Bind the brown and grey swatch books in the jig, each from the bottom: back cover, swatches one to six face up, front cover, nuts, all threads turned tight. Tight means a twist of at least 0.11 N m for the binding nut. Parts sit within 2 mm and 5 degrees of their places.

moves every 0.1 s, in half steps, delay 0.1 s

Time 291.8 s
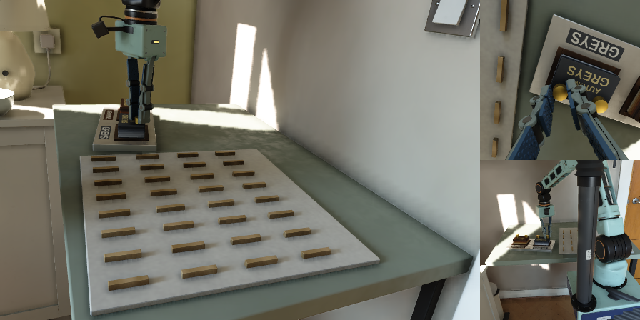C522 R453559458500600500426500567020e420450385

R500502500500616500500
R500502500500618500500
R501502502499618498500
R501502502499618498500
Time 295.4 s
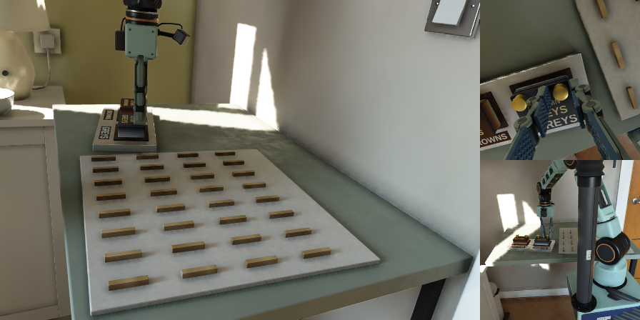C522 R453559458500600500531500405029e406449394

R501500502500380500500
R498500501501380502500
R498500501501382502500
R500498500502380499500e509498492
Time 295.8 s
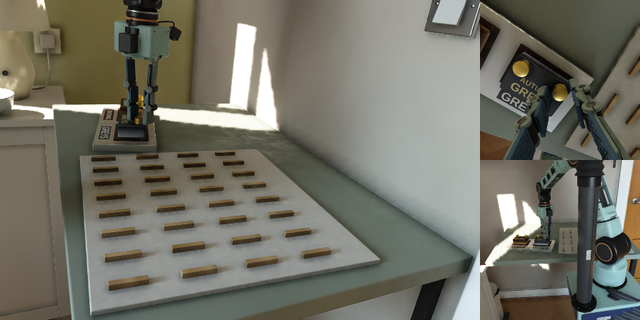C522 R453559458499600500594500465029e410449392

R500498500502382499500
R497500500500382500500
R499502498500382500500
R500500500500382500500
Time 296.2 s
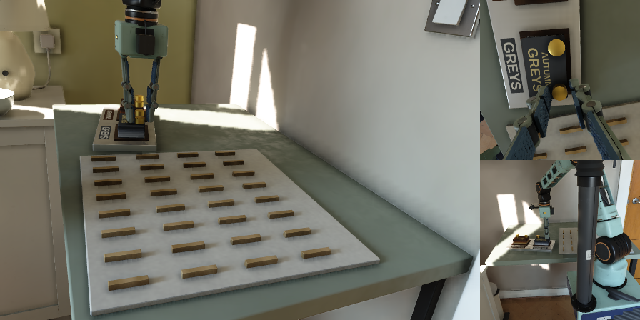C522 R453559458500600500586500552029e413449390

R499500498500382500500
R499500498501382502500
R499500498501382502500
R502502499500382500500
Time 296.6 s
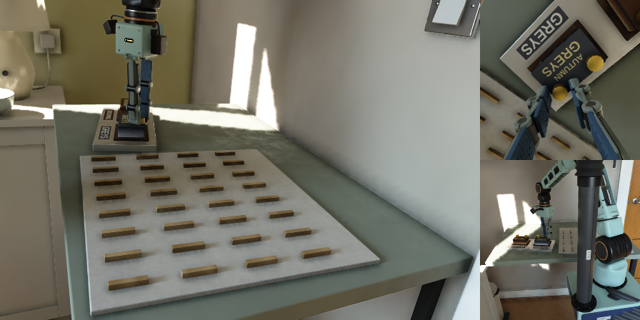C522 R453559458499600500502500600029e417449387

R502502499500382500500
R502500499500388500485
R499500498500430500500
R499500498500476500500
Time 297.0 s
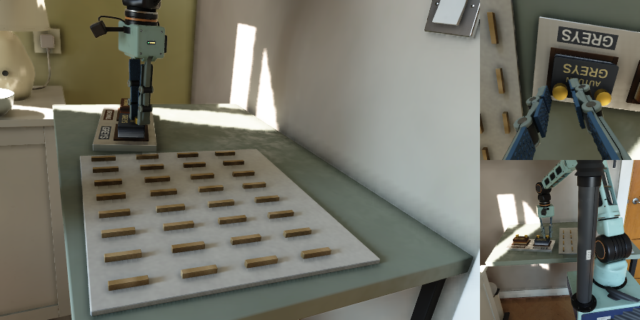C522 R453559458500600500432500574027e420450385

hold
hold
R500500500500500500493
R500500500500500500504
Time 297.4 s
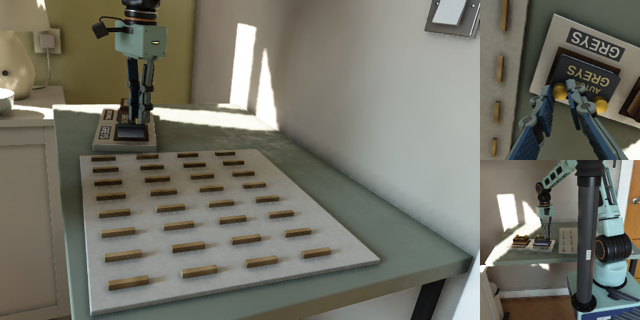C522 R453559458500600500425500566020e421450385

hold
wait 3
R499502498500550500500
R497502500500600500500e479498512
R498502501500618500500
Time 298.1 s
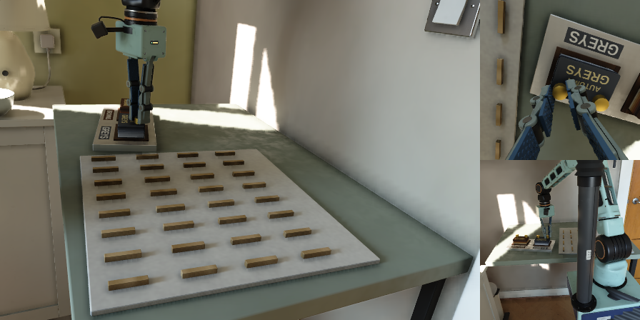C522 R453559458500600500444500583020e419449386

R498502501498620501500
R498502501498618501500
R498502501500618500500
R500500503499618498500
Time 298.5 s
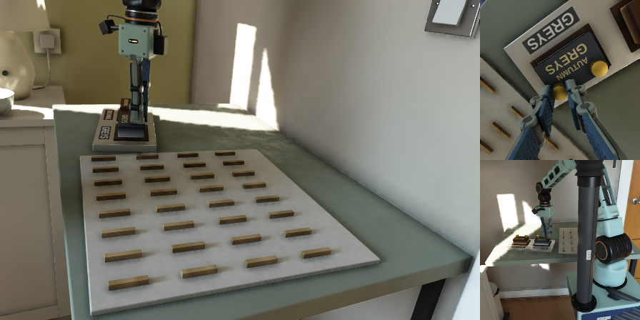C522 R453559458499600500519500598020e416449388

R500500503497618500500
R501500502500620500500
R501500502500620500500
R501500502500618500500e480500514
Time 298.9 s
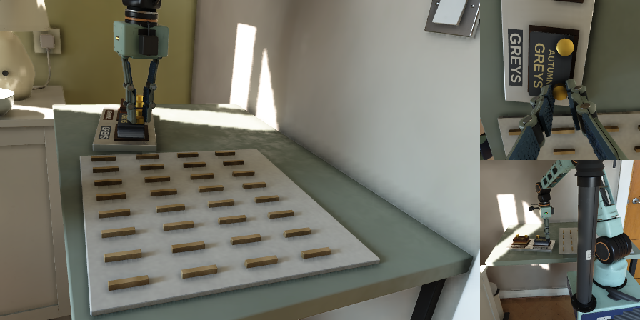C522 R453559458500600500589500546020e413449390

R503500500500620500500
R503502500499618498500
R502502499498620501500
R502502499498618501500
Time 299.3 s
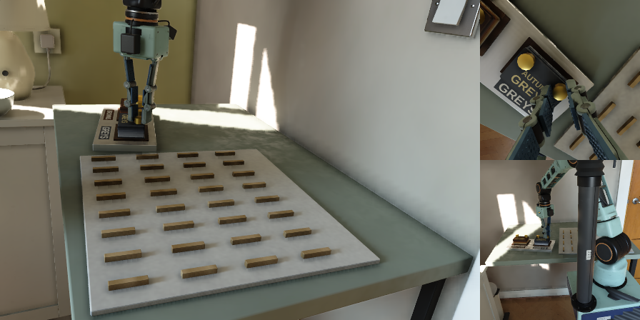C522 R453559458500600500586500449020e408449393

R502502499499618498500
R502502499499620498500
R500502497498618501500
R500502497498618501500e479504515
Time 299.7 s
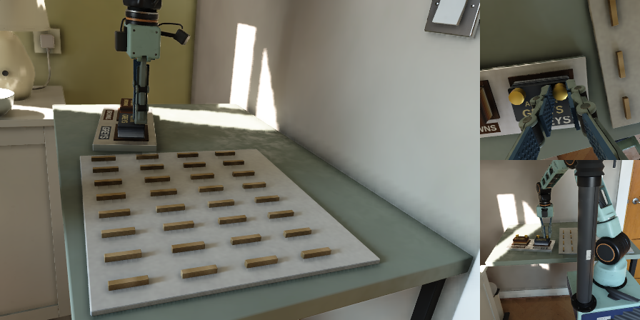C522 R453559458500600500525500403020e406449394

R500502497497620500500
R500502497497620500500
R500502497497618500500
R500502497497618500500
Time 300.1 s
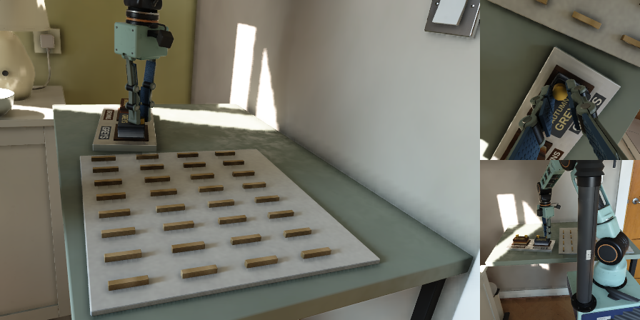C522 R453559457499600500431500427020e400450398

R500502500497610500510
R500502500498568501509
R500502500500524500500
hold
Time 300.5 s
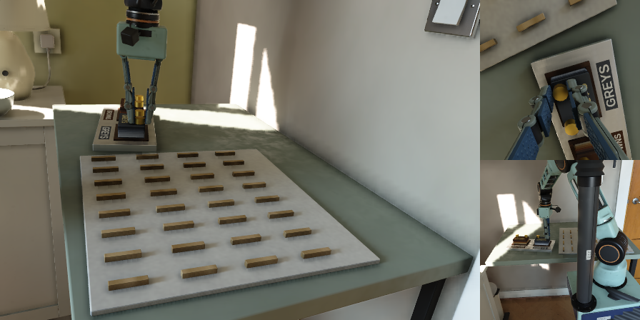C522 R453559457499600500402499481026e398451400

R500498500500492500500
R500498500500450500500
R500498500502404499500
R501498502502384499500
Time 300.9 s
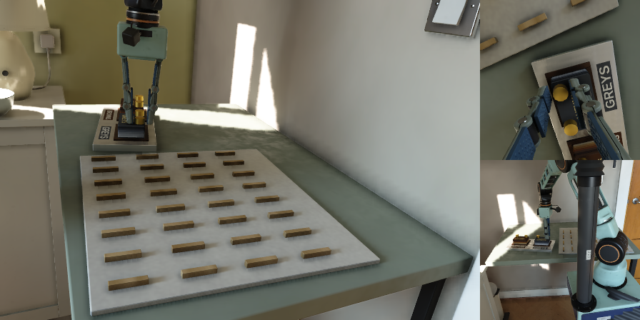C522 R453559457499600500405499468029e399451399

R500500500500382500500
R501500502500380500500
R501500502503380500500
R500500500503382500500e512498490
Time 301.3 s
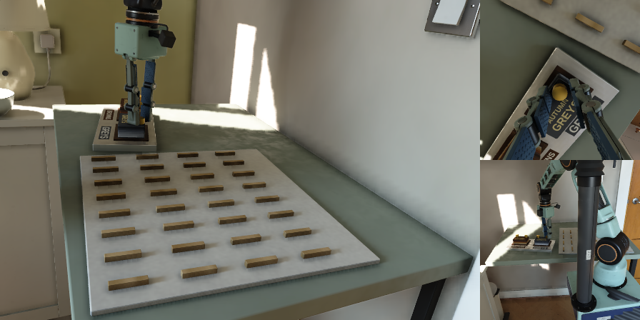C522 R453559458500600500476499403029e404450395

R500500500500382500500
R498500501500382500500
R501500502500380500500
R498500501501382502500
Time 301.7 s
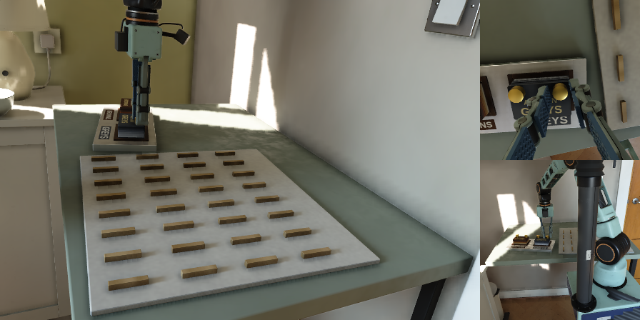C522 R453559458500600500552500414029e406450394

R498500501501384502500
R500500500502382499500
R498500501502380499500
R498500501500382500500
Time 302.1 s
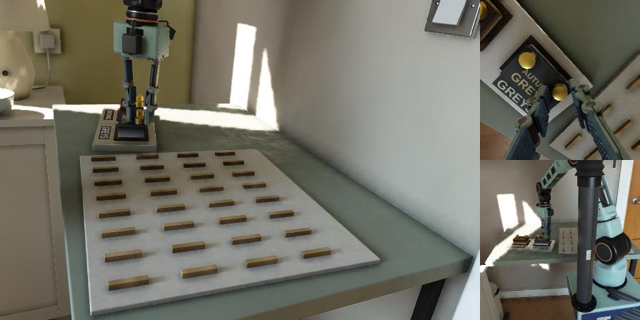C522 R453559458500600500600500498029e411449391

R500500500500382500500
R499500498501380502500
R499500498501380502500
R499500498500380500500
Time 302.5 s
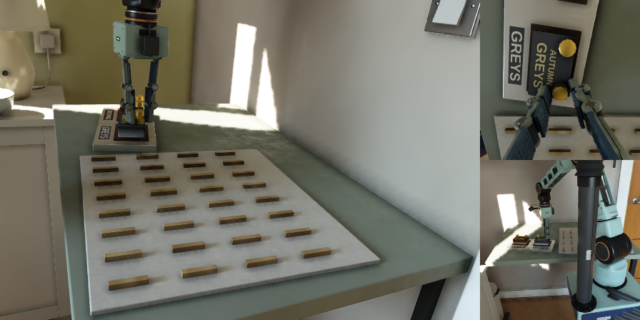C522 R453559458499600500564500577029e415449388

R499500498500380500500
R499500498500382500500
R502502499500382500500e512500492
R500502497500380500500
